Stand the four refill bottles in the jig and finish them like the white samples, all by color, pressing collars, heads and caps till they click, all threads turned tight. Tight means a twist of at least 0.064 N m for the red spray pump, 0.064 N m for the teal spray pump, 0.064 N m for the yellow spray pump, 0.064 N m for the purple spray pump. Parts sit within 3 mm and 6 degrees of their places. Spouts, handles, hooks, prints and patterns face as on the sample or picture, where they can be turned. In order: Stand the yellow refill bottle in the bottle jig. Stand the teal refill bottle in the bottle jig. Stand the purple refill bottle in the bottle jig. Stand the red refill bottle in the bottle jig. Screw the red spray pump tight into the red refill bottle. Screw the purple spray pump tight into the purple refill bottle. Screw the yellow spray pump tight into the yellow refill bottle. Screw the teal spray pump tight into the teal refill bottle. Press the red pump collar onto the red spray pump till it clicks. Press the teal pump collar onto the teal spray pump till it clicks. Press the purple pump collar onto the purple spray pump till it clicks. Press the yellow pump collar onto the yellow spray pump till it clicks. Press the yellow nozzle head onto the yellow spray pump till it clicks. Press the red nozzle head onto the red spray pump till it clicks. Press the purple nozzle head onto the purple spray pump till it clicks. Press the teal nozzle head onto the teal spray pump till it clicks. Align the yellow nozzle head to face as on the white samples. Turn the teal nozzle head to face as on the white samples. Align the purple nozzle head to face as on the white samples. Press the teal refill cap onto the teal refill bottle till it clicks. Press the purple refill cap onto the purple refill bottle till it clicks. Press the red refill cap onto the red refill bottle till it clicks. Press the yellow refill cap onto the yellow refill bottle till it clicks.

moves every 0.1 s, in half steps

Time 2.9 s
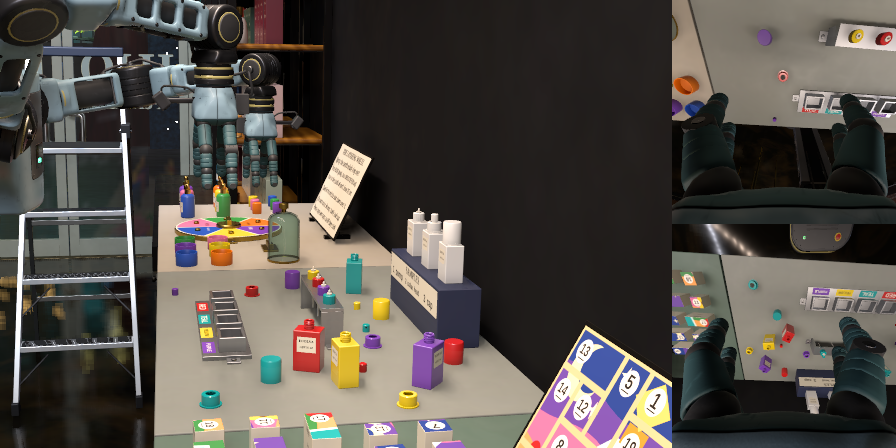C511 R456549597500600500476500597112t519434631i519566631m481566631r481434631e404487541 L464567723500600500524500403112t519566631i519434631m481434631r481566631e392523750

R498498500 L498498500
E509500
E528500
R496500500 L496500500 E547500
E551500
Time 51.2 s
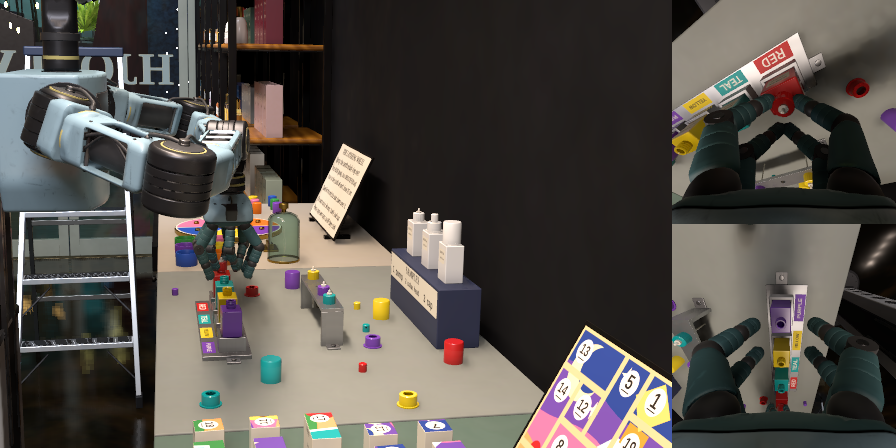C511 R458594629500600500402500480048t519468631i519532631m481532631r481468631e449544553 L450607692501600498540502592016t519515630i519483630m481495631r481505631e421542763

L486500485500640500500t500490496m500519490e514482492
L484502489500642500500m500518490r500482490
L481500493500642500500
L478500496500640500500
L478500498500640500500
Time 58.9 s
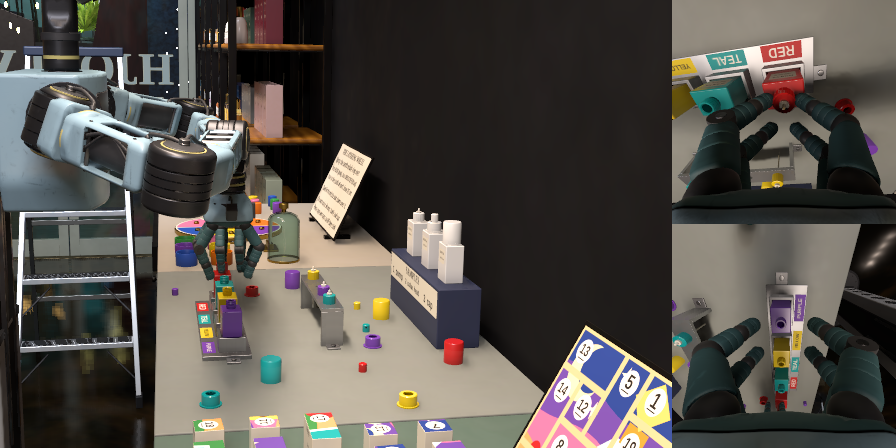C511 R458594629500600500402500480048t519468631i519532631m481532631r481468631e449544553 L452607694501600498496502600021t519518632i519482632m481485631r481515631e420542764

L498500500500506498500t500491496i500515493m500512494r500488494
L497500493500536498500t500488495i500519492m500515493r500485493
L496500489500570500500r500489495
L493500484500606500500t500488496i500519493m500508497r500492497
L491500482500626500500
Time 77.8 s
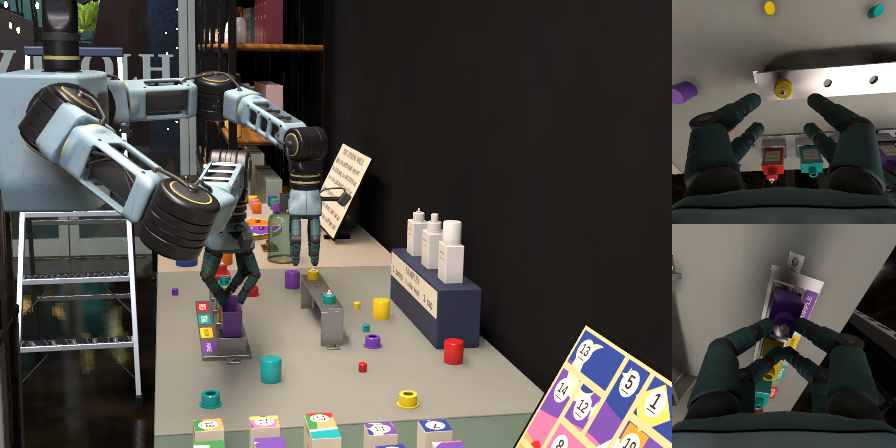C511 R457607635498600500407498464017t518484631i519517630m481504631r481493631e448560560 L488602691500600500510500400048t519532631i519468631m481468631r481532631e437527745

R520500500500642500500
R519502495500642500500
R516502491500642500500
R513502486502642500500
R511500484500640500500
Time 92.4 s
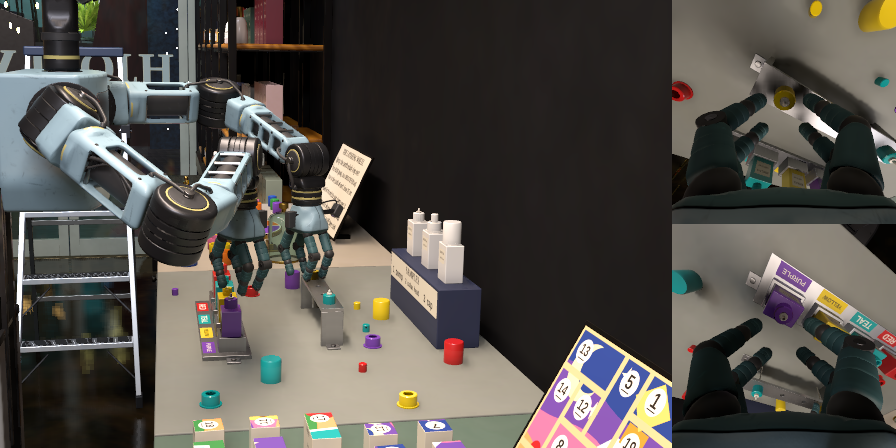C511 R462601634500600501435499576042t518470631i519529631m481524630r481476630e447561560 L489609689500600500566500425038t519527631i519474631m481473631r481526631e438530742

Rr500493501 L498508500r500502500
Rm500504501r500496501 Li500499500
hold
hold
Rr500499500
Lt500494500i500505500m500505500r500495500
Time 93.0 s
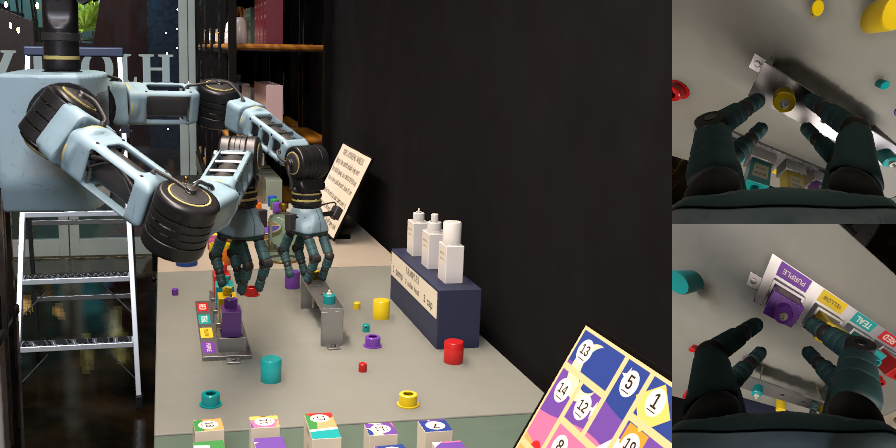C511 R462601634500600500435500576042t519471631i519529631m481529631r481471631e448560560 L489610689500600500567500425039t519527631i519473631m481473631r481528631e439531742

L498498502500502500500
Lt500494500i500505500r500495500
Lt500494500i500506500m500504500r500495500
Lt500494500i500505500m500504500r500495500
L498500500500498500500t500494500i500505500m500504500r500495500
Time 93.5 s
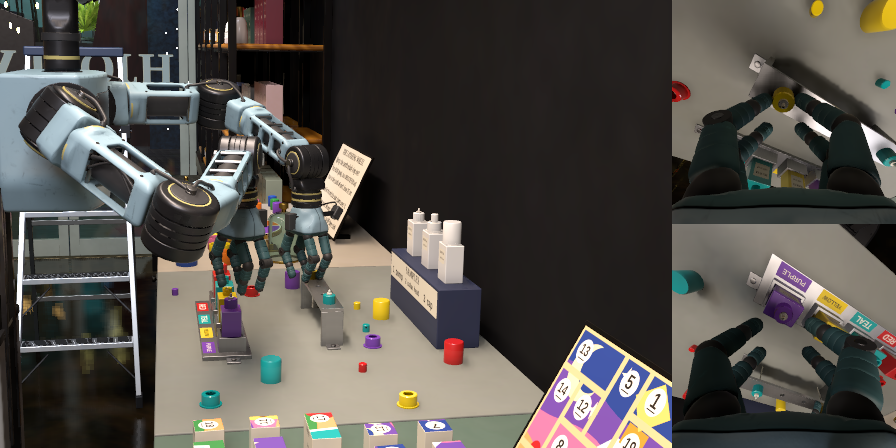C511 R462601634500600500435500576042t519471631i519529631m481529631r481471631e448560560 L489610689500600500566500425021t519518631i519480631m481480631r481520631e438531742

Lt500494500i500506500m500504500r500495500
Lt500500499i500501499m500504500r500495500
Li500501499m500504500r500495500
Lm500504500r500495500
Lm500504500r500495500
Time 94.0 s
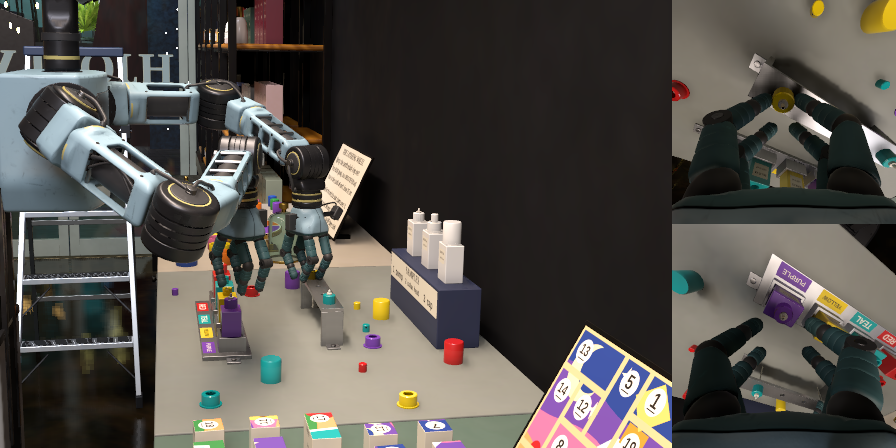C511 R462601634500600500435500576042t519471631i519529631m481529631r481471631e448560560 L489610689500600500567500425022t519518631i519480631m481485631r481513631e439531742

Lm500504500r500495500
Lm500504500r500495500
Lt499500500m500504500r500495500
Lm500504500r500495500
Li500502500m500501500r500499500
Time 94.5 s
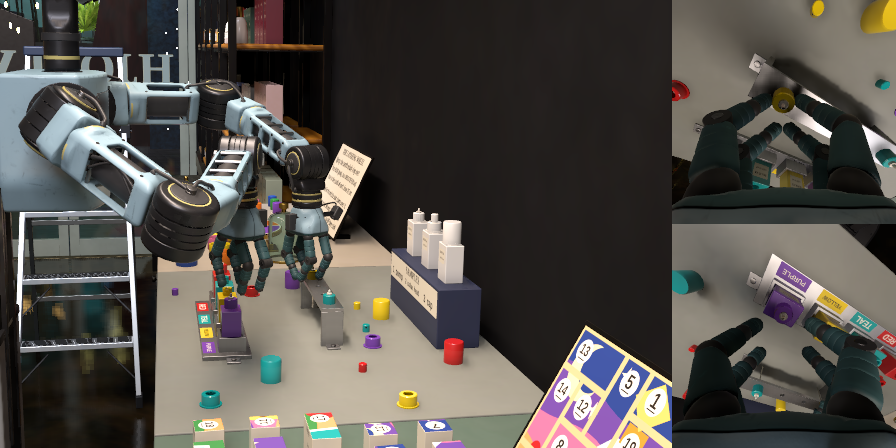C511 R462601634500600500435500576042t519471631i519529631m481529631r481471631e448560560 L489610689500600500567500425022t518518631i519480631m481491631r481506631e439531742

R500496498 L498494502t500493498i500511496m500509496r500491495
R517486487 L498476502t501487495i500521492m500517491r500483490
R538474470 L498454502502500500500t501483493i500525488m500522487r500478486
R564468448 L496436499i500524489
R585470434 L496426497502498502500i500524489m500521488
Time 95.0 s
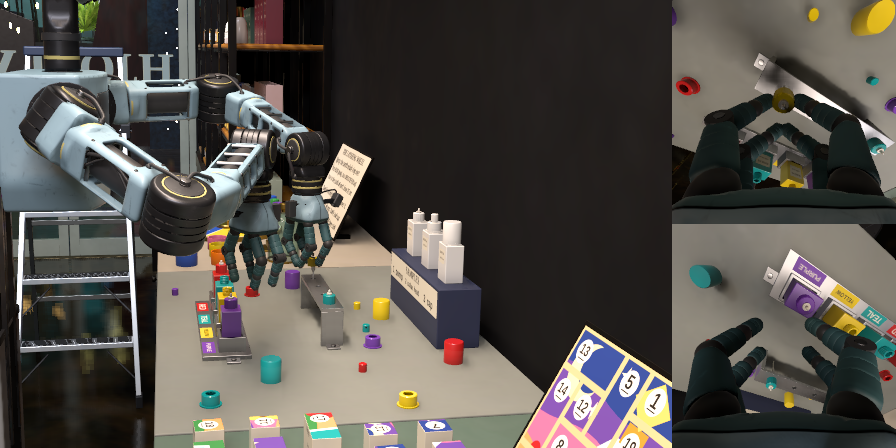C511 R470597628500600501435499576042t519471631i519529631m481529631r481471631e448557557 L489602689500600501567500425017t519516630i519483630m481493629r481504629e438528742

R597476424 L492428488502484502500
R601480422 L484434477502466502500
R601486422498500498500 L470446454502434502500e506466479
R601488424 L453458433500406502500e510466469
R585496434 L445468419500388502500
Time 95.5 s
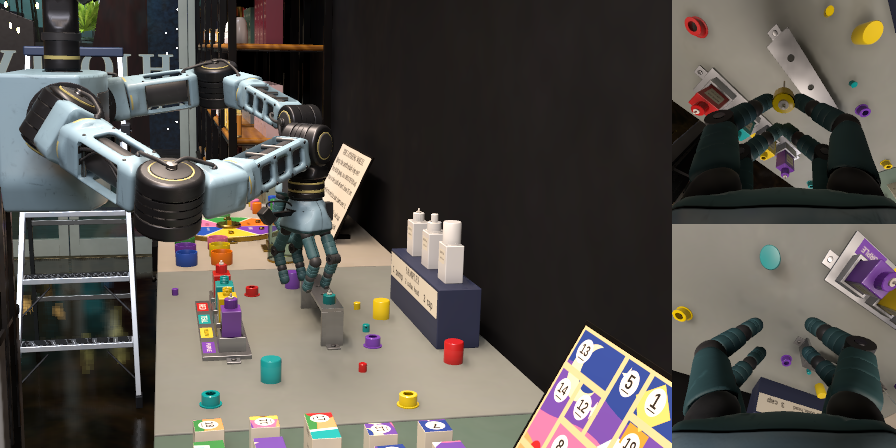C511 R493593611499600501435499576042t519471631i519529631m481529631r481471631e446551552 L484590680499600501592502461017t519516630i519483630m481493629r481504629e438520740

R566502449 L442474417500382500500
R538504470 L441478420500380500500
L438480424500380502500
L438480428498380502500
L435482430498380502500
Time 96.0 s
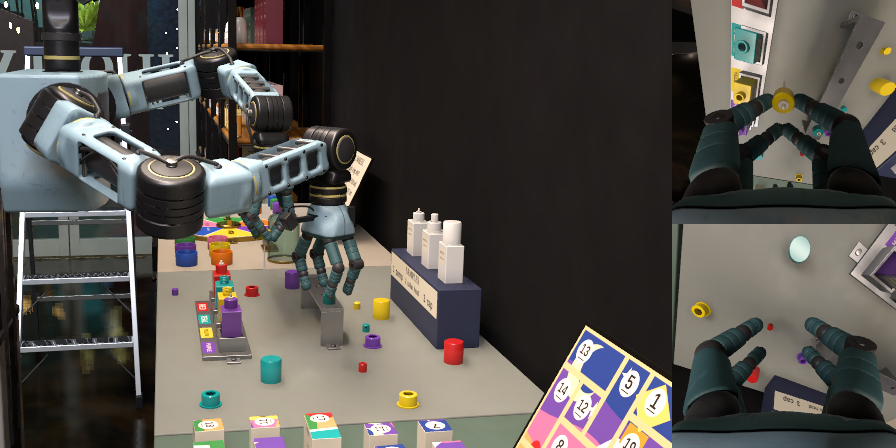C511 R500594606500600500435500576042t519471631i519529631m481529631r481471631e446550552 L472585664498600500591502541017t519516630i519483630m481493629r481504629e440514732

L435488434498382500500
R498498502 L434496438500384500500e502470456
L446508452500400500500e501476460
L461520469500422502500e501486470
L478518486498454502500
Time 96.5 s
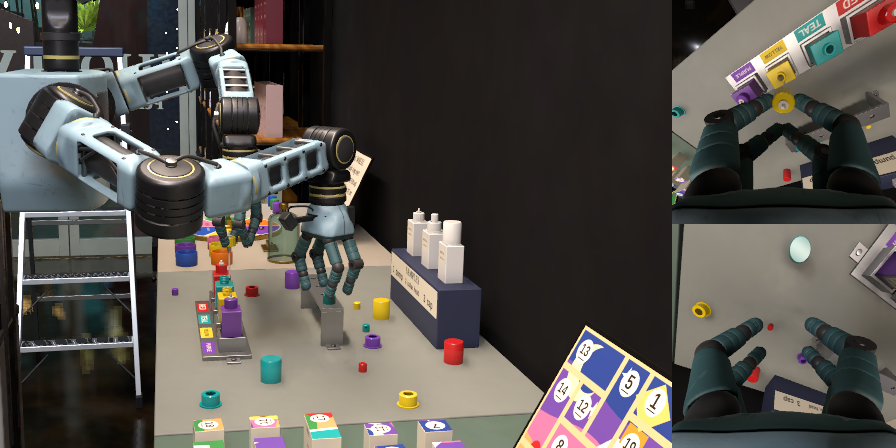C511 R500594606500600500435500576042t519471631i519529631m481529631r481471631e446550552 L459586651499600499530501595017t519516630i519483630m481493629r481504629e441508723

hold
hold
L497500504
hold
hold
L498504502500496498500
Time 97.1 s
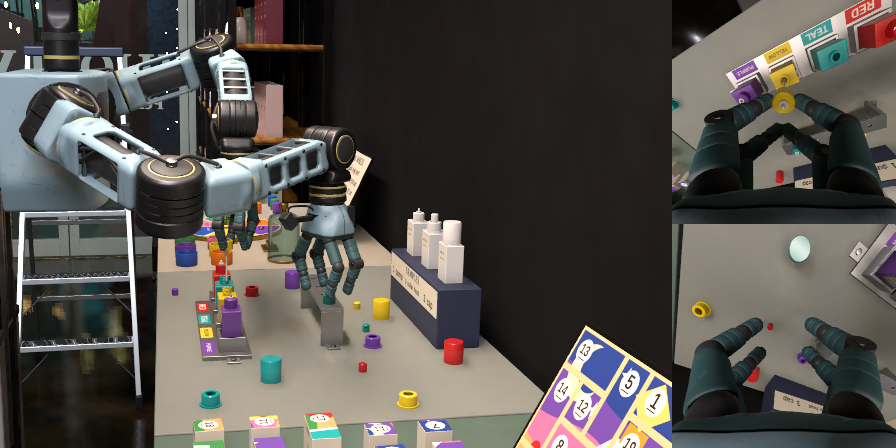C511 R500594606500600500435500576042t519471631i519529631m481529631r481471631e446550552 L459587651499600498525502597017t519516630i519483630m481493629r481504629e441508722

L498510502500492498500
L496528501501490496500
L495544503501488496500
L497560504500488498500
L497566504500488500500
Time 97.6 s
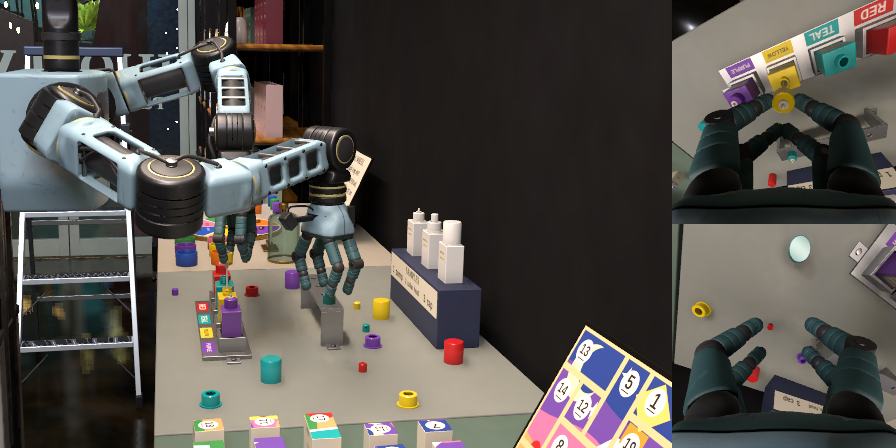C511 R500594606500600500435500576042t519471631i519529631m481529631r481471631e446550552 L459594651501600499518501598017t519516630i519483630m481493629r481504629e442510721

L497566504500490500500
L497560504500490498500
L497546504
L498530502
L496514501498498500500
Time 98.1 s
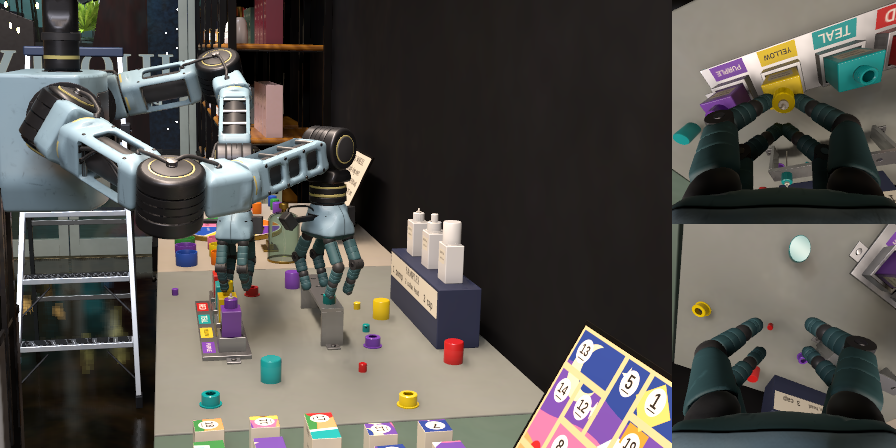C511 R500594606500600500435500576042t519471631i519529631m481529631r481471631e446550552 L459606651502600499512501599017t519516630i519483630m481493629r481504629e443516718

hold
hold
hold
L496502497500538500500t499486495i500522490m500519490r500481489
L494502491500576500500t499487495i500521491m500517491r500483490
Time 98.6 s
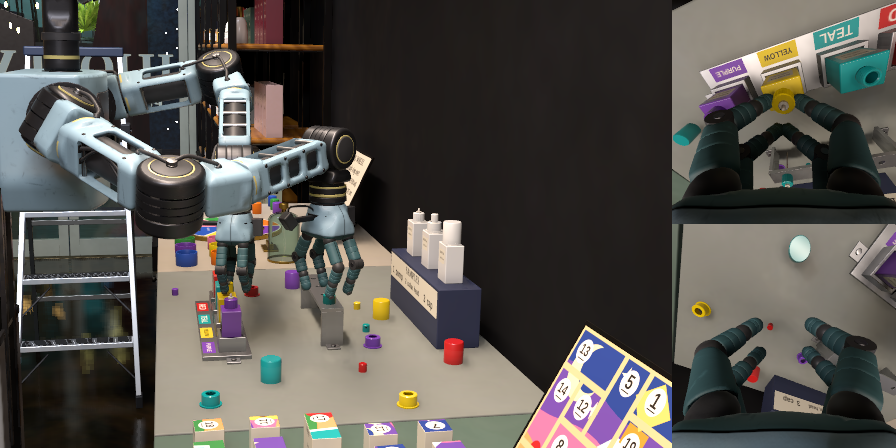C511 R500594606500600500435500576042t519471631i519529631m481529631r481471631e446550552 L459607651501600498516501599017t519516630i519483630m481493629r481504629e443516718

L490502486500612500500t500488496i500520492m500516492r500484491
L486502485500630498500i500519492
L482502487500640498500t500489496m500515492r500485492
L479502490500644500500t500490496i500517493m500514493r500486493
L477502494500644500500
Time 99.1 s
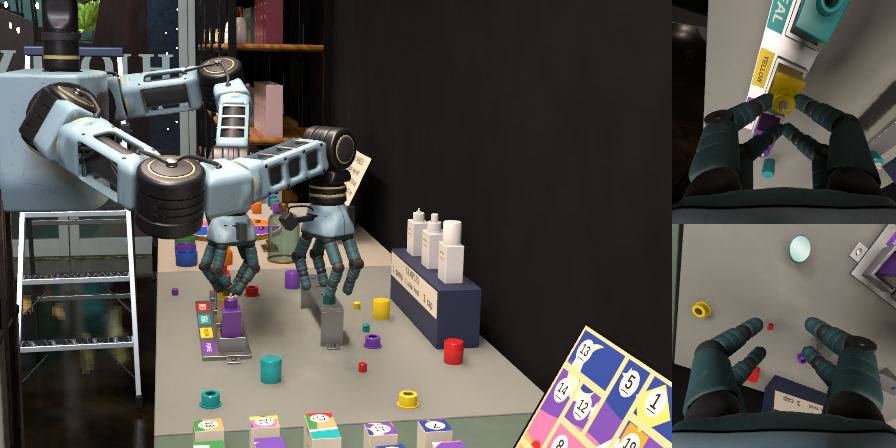C511 R500594606500600500435500576042t519471631i519529631m481529631r481471631e446550552 L457607648500600498590501544017t518516630i519483630m481493630r481504630e444520717

L476502498498644500500
L475502504498644500500
L476502508500644500500
L478502512500644500500
L481502515500642500500
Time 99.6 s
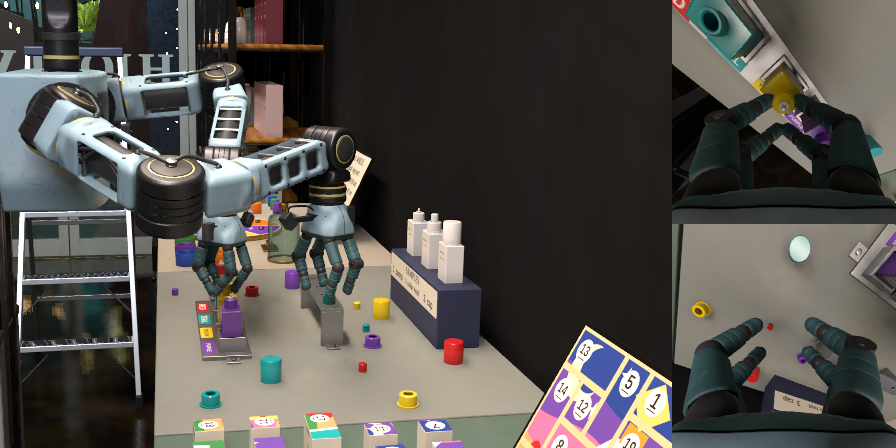C511 R500594606500600500435500576042t519471631i519529631m481529631r481471631e446550552 L452607648498600500580501441017t519516630i519483630m481493630r481504630e444522718

L484502520500642500500e498500510
L490502521500644500500
L494500523500644502500
L498500524500644502500
L502502523500644500500
